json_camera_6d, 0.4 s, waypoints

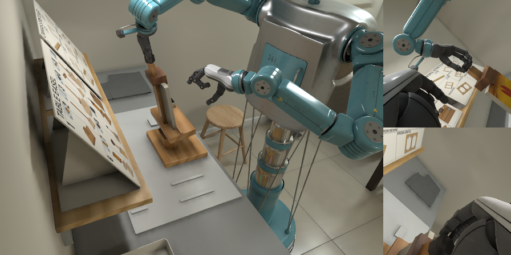R -151 -249 1050, 14 74 65, -28 -60 75, 31, tips 16 24 125, 21 70 126, 4 70 125. L 26 -112 916, -54 46 70, 68 73 4, 48, tips 15 -4 124, 15 -89 125, 6 -44 74. Camera 895, 5 -80 -60
{"right": {"position": [-0.151, -0.249, 1.050], "rotation": [-0.952, 0.282, -0.123, -0.276, -0.605, 0.747], "gripper": 0.031, "thumb": [0.016, 0.024, 0.125], "index": [0.021, 0.070, 0.126], "middle": [0.004, 0.070, 0.125]}, "left": {"position": [0.026, -0.112, 0.916], "rotation": [0.497, -0.501, 0.709, 0.680, 0.732, 0.040], "gripper": 0.048, "thumb": [0.015, -0.004, 0.124], "index": [0.015, -0.089, 0.125], "middle": [0.006, -0.044, 0.074]}}

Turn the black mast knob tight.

{"right": {"position": [-0.151, -0.248, 1.049], "rotation": [-0.471, 0.624, -0.623, -0.872, -0.222, 0.437], "gripper": 0.041, "thumb": [0.015, 0.018, 0.125], "index": [0.021, 0.075, 0.126], "middle": [0.004, 0.075, 0.125]}, "left": {"position": [0.026, -0.112, 0.916], "rotation": [0.497, -0.501, 0.709, 0.681, 0.732, 0.040], "gripper": 0.047, "thumb": [0.015, -0.004, 0.124], "index": [0.016, -0.089, 0.126], "middle": [0.006, -0.044, 0.075]}}
